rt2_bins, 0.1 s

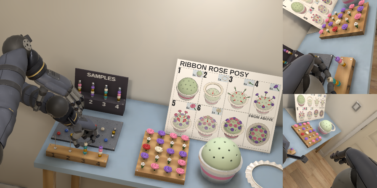R 502 -127 362, 0 0 -100, 100 0 0, 96, tips 15 -12 123, 21 106 124, 4 106 125, -13 107 122, -28 104 102. L 606 51 62, 0 0 -100, -90 -43 0, 3, tips 18 -33 106, 19 -59 108, 7 -44 68, -10 -41 61, -21 -40 55. Camera 459 -1225 1162, 21 81 -56, 98 -17 11

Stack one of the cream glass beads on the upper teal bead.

0 128 128 128 128 128 128 0 128 128 128 128 128 128 128 128 128 128 128 128 128 128 128 128 128 128 128 128 128 237 128 129 128 128 128 128 128 128 128 128 128 128 128 128 128
